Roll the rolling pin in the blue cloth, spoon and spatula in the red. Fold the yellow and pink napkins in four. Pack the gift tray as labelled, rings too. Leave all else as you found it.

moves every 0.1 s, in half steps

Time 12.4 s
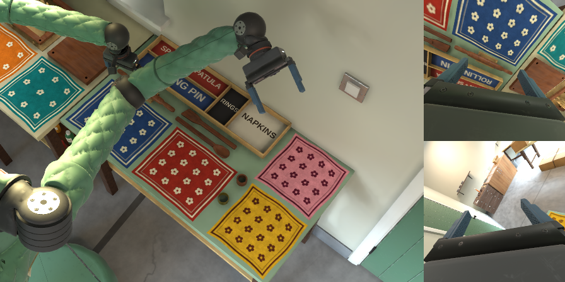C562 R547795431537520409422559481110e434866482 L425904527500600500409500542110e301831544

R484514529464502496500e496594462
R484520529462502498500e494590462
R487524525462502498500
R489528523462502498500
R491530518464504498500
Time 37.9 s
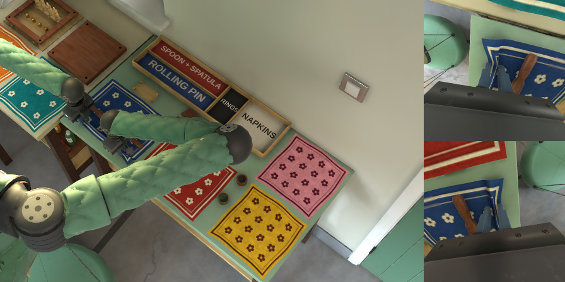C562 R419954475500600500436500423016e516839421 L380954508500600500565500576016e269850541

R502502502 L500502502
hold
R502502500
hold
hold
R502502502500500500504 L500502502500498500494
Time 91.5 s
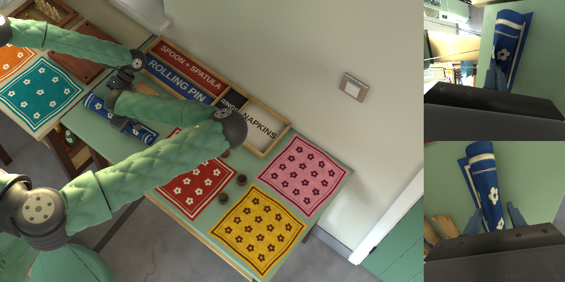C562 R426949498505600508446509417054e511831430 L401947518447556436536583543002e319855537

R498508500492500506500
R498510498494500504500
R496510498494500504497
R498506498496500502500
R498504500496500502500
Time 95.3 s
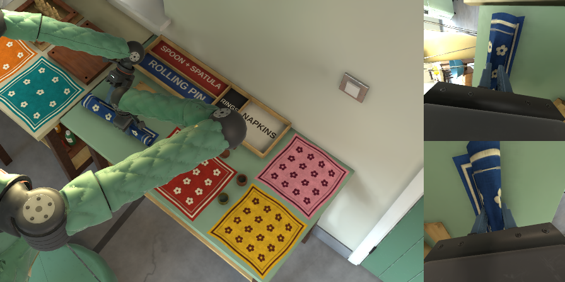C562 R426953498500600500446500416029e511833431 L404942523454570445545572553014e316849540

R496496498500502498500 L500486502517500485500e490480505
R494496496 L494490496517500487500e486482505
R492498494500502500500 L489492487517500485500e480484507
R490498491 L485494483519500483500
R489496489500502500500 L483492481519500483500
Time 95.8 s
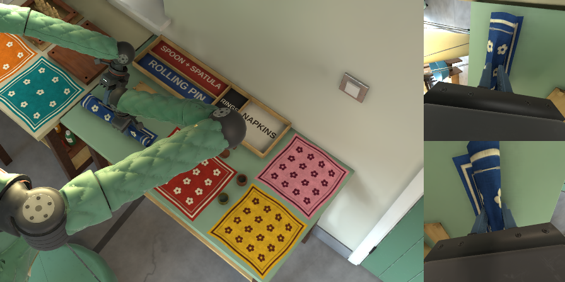C562 R425953497500600500445500417029e511833431 L403940520465584458554554564014e307841542

R487498485500504500500 L479494477517500485500
R487498483500504500500 L477494475519500485500
R487496483 L475494475519500483500
R483496481500504500500 L476494471519500483500e464482506
R483498481 L474494471517500485497e470484504
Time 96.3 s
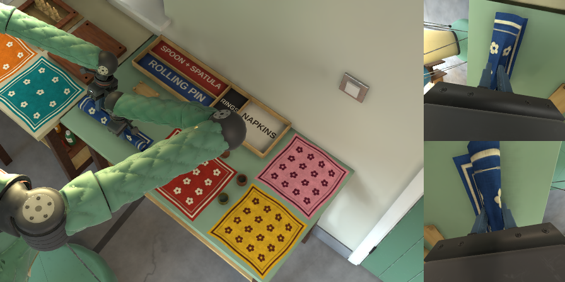C562 R421953493500600500441500419029e511835430 L397939513479594475561533572014e296835545

R485498481500504500500 L476494471517500485500e472490502
R483496481 L476496471517500485500e470490502
R483498481500502500500 L477496475517500487500
R483498481500504500500 L479496477515500487500
R483496481 L483498479515500487500
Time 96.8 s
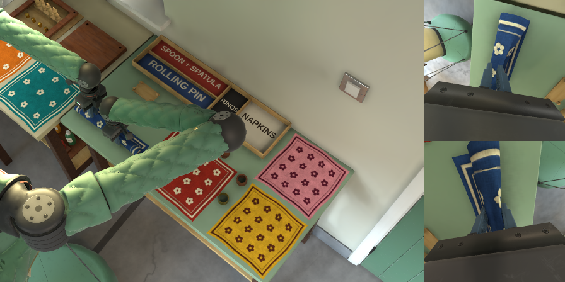C562 R417953488500600500439500421029e511836430 L391939506492599490564513576011e287830545

R485496483500502500500 L483498481515500489500
R487498485500504500500 L487500483511500491500
R487498485 L489502485506500494500
R489498487500502500500e493500510 L489506487504500496500
R491498489e493500510 L491508487504500496500
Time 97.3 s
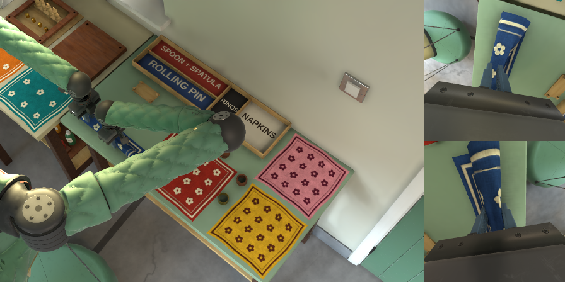C562 R414953484500600500437500422029e511837430 L388940503498600498564503577011e283830545

R492496492500502500500 L493508490504500496500
R494496494 L494504494504500496500
hold
R498498498 L498498498
hold
hold
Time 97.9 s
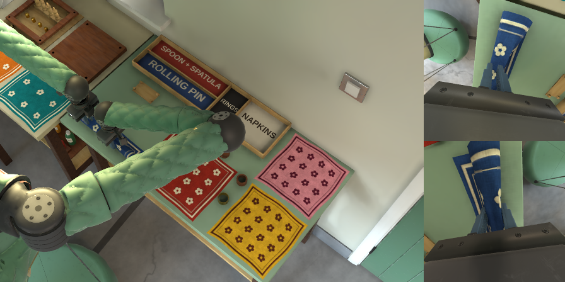C562 R413952483500600500436500423029e511837430 L387941502500600500564500577011e282832545

L498500498
L498504498
L498510498
L498514496
L498514496
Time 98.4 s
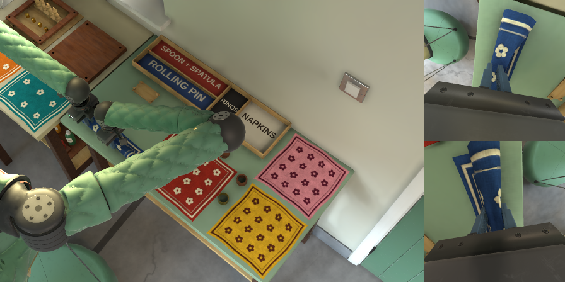C562 R413952483500600500436500423029e511837430 L387944501500600500564500577011e283833545

L498514496
L498512498
R498496500500502498512 L498508498
hold
R498496500500500500500
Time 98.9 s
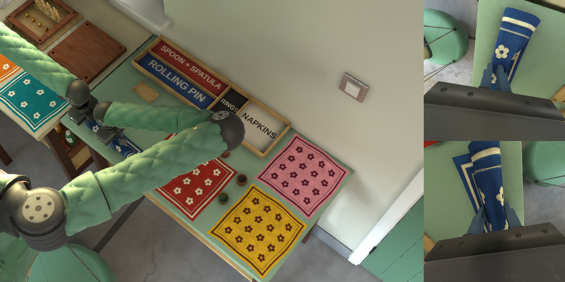C562 R413952483500600500436500423041e510837431 L387947501500600500564500577011e283835545

hold
R498496498
R496488498
R496478498
R496468498
R494464496
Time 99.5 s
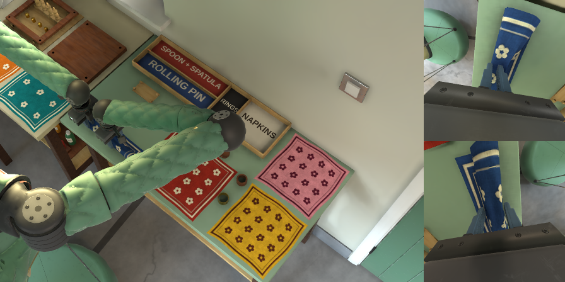C562 R413948483500600500436500423041e511835430 L387947501500600500564500577011e283835545

R494468496
R494474496500500500496
R492486494
R492494494500500500496
R492498494500500500496
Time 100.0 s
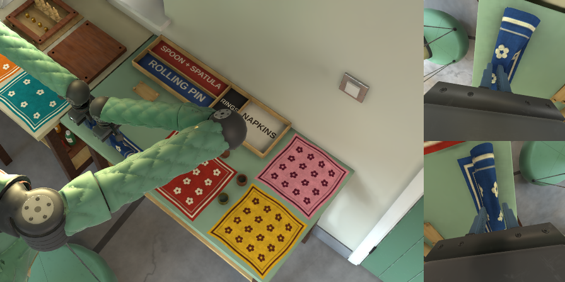C562 R411943482500600500436500423035e511833430 L387947501500600500564500577011e283835545

R492498494500500500496
R494504496500500500496
R496510496500500500496
R498512498500500500496
R498510498500500500496
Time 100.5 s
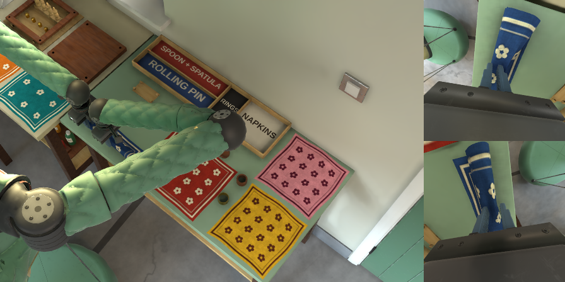C562 R411945481500600500436500423025e511835430 L387947501500600500564500577011e283835545

R498506498500500500496e493500510
R498500498500500498496e495496510
R498498500500500498496
R498498498500500500496
R498498498500500500496
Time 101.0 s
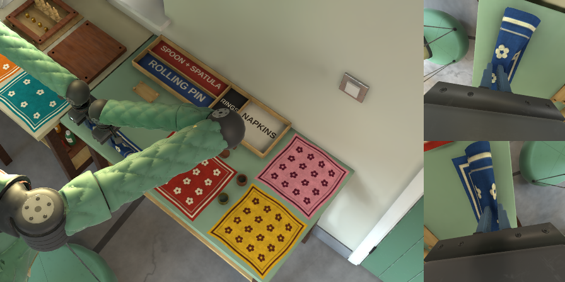C562 R411946481500600500436500423015e511834431 L387947501500600500564500577011e283835545

R498498498500500500496
hold
R498498498500500500497
R498500498 L500500498e508500500
R498500498500500500503
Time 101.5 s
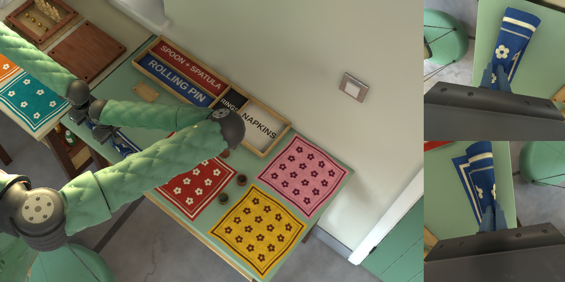C562 R411947481500600500436500423007e510834431 L387947501500600500564500577011e284835545

R498500498 L498500500
R498500498 L498502498
R498502498 L498502498
hold
hold
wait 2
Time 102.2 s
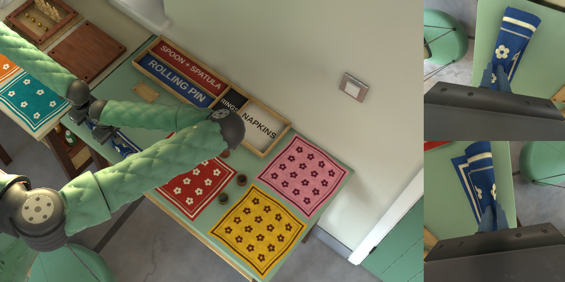C562 R410947481500600500436500423011e510835431 L388947501500600500564500577011e284835545

R500500500 L498502500
R502500502 L500502502
R506502506 L504502504
R508500508 L506502508
R509502511 L509502511
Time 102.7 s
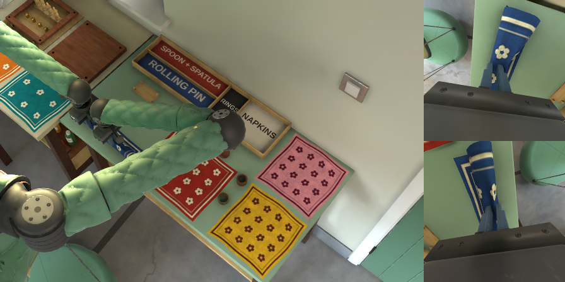C562 R412947483500600500436500423010e511834431 L389947502500600500564500577011e284835545

R511502515 L511502513
R513502517 L511502515
R513502517 L513502517
R513500517 L513502517
R515500517 L513500517
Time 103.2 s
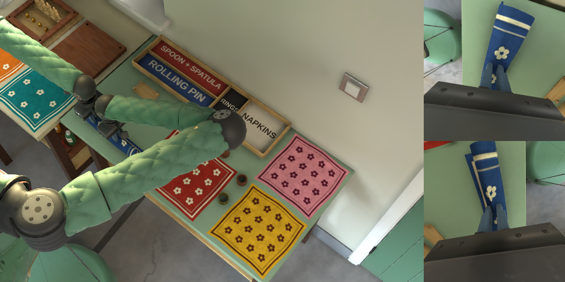C562 R415947487500600500436500423011e511834430 L392947507500600500564500577011e286835545

R515500517 L513500517
R513502517 L513502517
R513502517e496498508 L511502515e516502499
R513502515 L509502515
R511502515 L509502513
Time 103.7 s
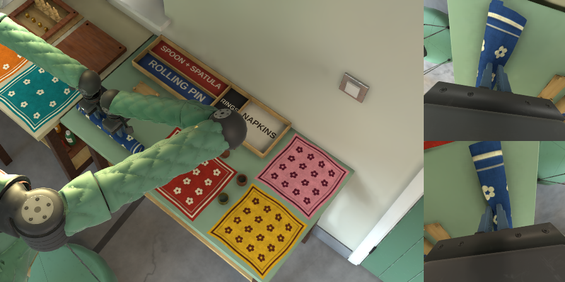C562 R419947491500600500436500423011e511832430 L396947511500600500564500577011e289834545

R509502513 L507504510
R506504508 L504504506
R502504504 L500504502
R500502502 L498502500
hold
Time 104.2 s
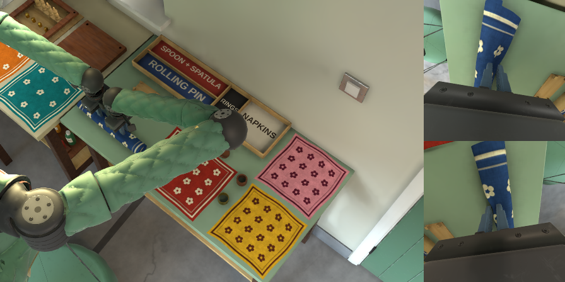C562 R421947494500600500436500423010e512832430 L398947513500600500564500577011e290834545

hold
hold
R498492498 L496494498
R496484498 L496484498
R496476498 L496476496
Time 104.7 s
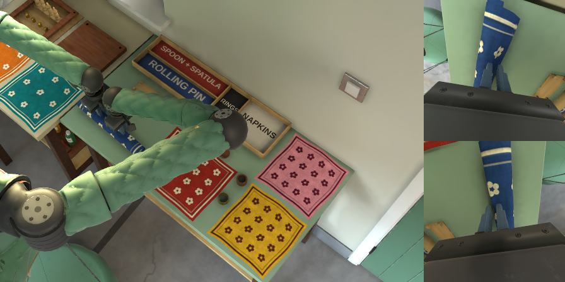C562 R421945494500600500436500423010e512831429 L398945513500600500564500577011e289834545

R496474496 L494474494
R489480487 L489482487
R481488479 L481488479
R477494477 L477494475e496500500
R479498477 L479498479
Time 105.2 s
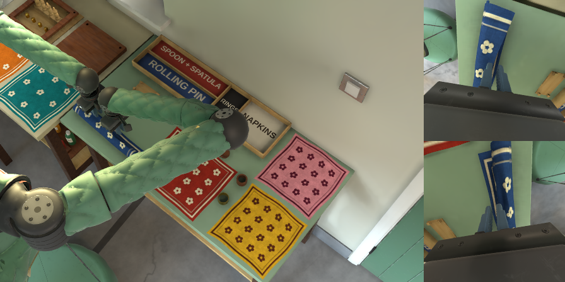C562 R418941490500600500436500424010e512830429 L395942509500600500564500577011e287831545

R485504483e493502512 L485502485
R494510494e493508510 L492510494
R496516498e494518508 L496516496
R498520498e494518508 L498520498
R498518496 L498518498
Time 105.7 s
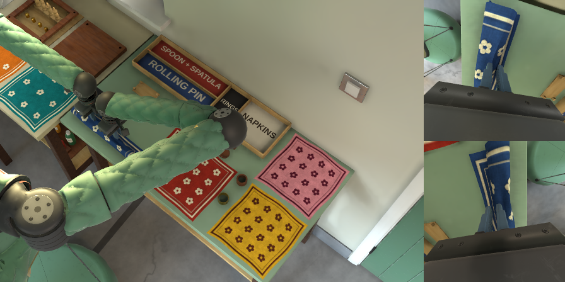C562 R416945488500600500436500423010e511832430 L393945507500600500564500577011e286833545

R498510498 L498512498
R500504500 L500506498
R502500502 L502502502
R504500506 L506502506
R507500510 L508502508
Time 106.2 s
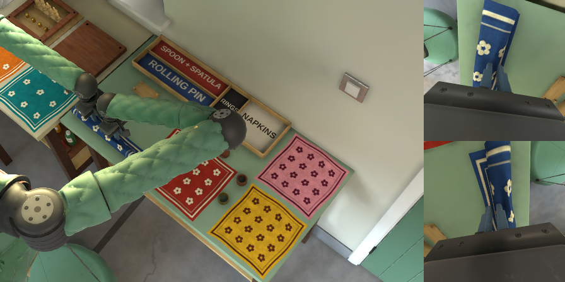C562 R416947488500600500436500423010e511833430 L393947508500600500564500577011e287834545

R511500513 L509502513
R511498515 L511502515
R511498515 L513500515
R513496517 L513500517
R515496519 L513498519
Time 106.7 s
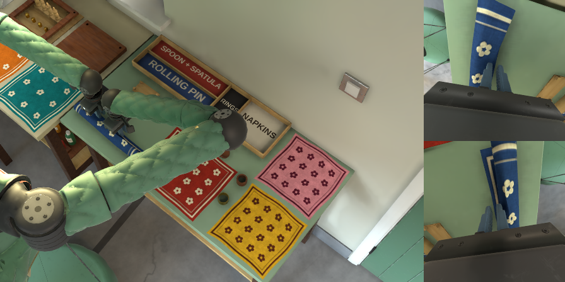C562 R420947493500600500436500423010e512833430 L397947512500600500564500577011e289835545

R515498519 L515496517
R515498519 L515496517e520502499
R513496517e496496508 L515498519e520502499
R513496517 L513496519
R511498515 L511498515
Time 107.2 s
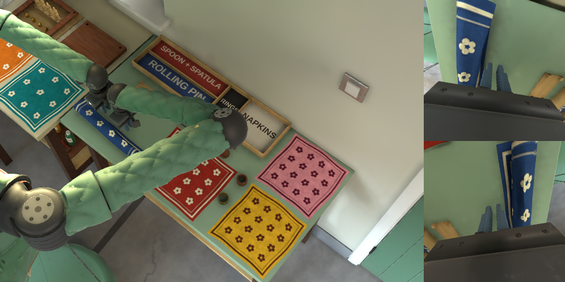C562 R425947498500600500436500423010e512831430 L402947518500600500564500577011e292834545

R509498513 L509498513
R507496510 L508496508
R506498506 L506496506
R502498502 L504498504
R500498500
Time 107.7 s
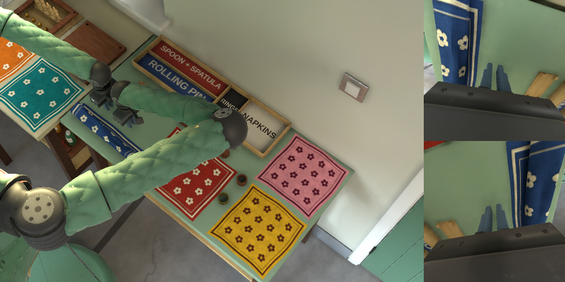C562 R427947501500600500436500423010e512831430 L404947520500600500564500577011e294835545

hold
hold
hold
R496486498 L496488498
R494478496 L494478496
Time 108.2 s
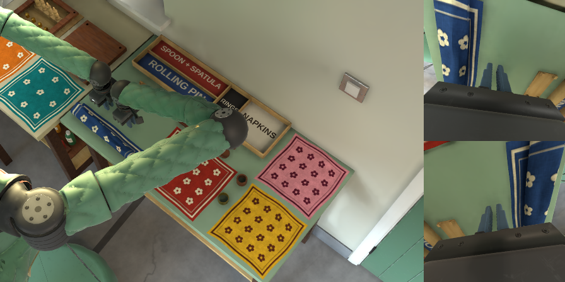C562 R427946501500600500436500423010e512831429 L404946520500600500564500577011e293834545

R494474494 L494472494
R490476491 L491474489
R483482483 L483484481
R473490473e496502508 L473492473e494500500
R464496460e493502510 L464496462e486500501
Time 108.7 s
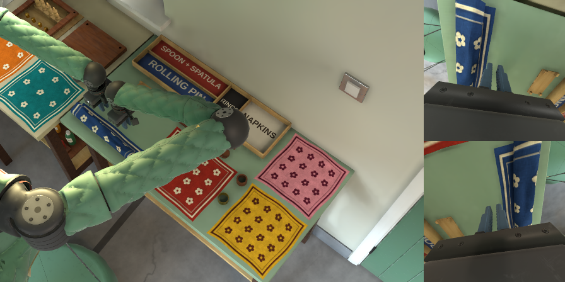C562 R423942496500600500436500424010e512829429 L400942515500600500564500577011e290831545

R457496450 L457496452e478504501
R453496445 L453498445e478504501
R453496447 L453496445
R462498458 L462498458
R474500469 L474500469
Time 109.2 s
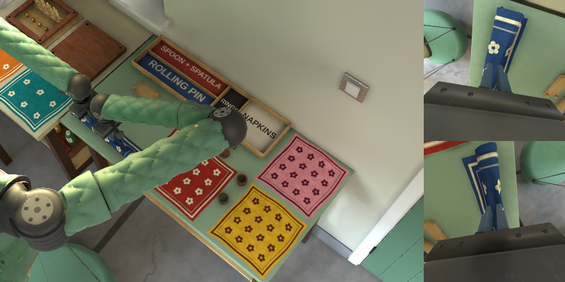C562 R412941483500600500436500423010e511831430 L389942503500600500564500577011e284831545

R485504483 L485504481
R492510492 L494510492
R496516496 L496516496
R498520496 L496520498
R498516498 L498518498
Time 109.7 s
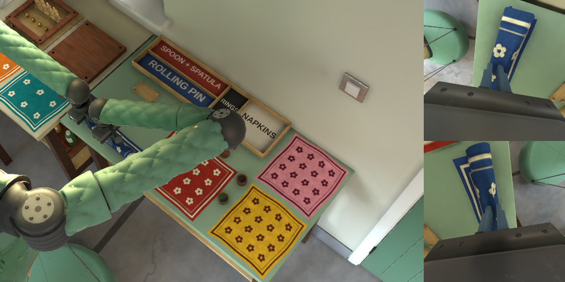C562 R411946481500600500436500423010e511834431 L387946501500600500564500577011e283834545

R498512498 L498512498
R500506500 L500506500
R502502502 L502500502
R506500506 L506498506
R509500511e498498504 L509500511
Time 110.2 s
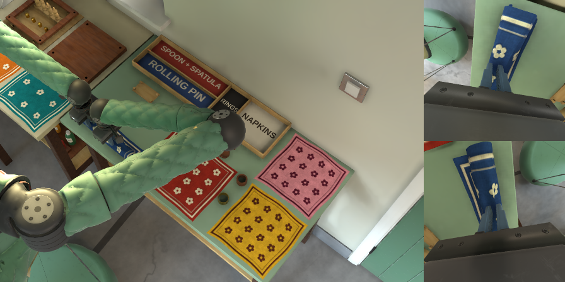C562 R411947482500600500436500423010e511835431 L388947502500600500564500577011e284835545

R513502515e498492506 L511500515
R513502517e498498504 L513500517
R513502519e500500502 L515502519
R515502519 L517502519
R517500519 L515500519
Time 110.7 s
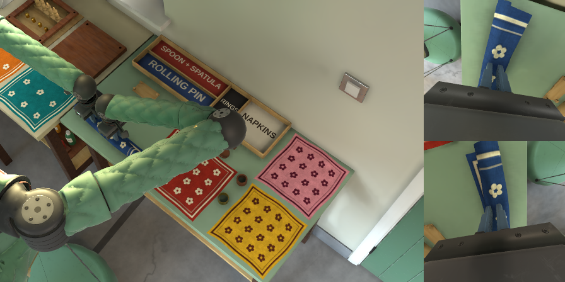C562 R416947488500600500436500423010e511833431 L393947507500600500564500577011e286835545

R517502519 L515502521
R515502519 L515502519e520502499
R515502519 L513502519
R513502517 L511502517
R509502513 L507502512
